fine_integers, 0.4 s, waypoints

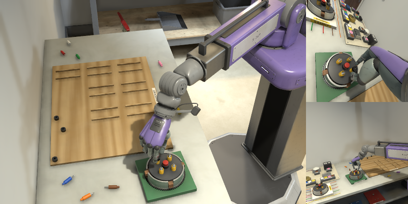R 656 251 954, -1 -1 -100, 83 56 -1, 10, tips 15 26 122, 15 68 123, 7 35 85, -8 31 78, -18 32 69. Base. Camera 997 916 1847, -32 -67 -67, -90 43 0
65645,25074,95419,-14702,-27762,263,1013,1489,2647,12164,1538,6840,12291,678,3481,8497,-841,3112,7792,-1803,3205,6945,0,0,0

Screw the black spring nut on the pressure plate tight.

65772,25037,95458,91,-31339,76,1026,1557,2629,12165,1600,6804,12256,583,3642,8627,-846,3116,7804,-1783,3247,7053,-1,-15,-2
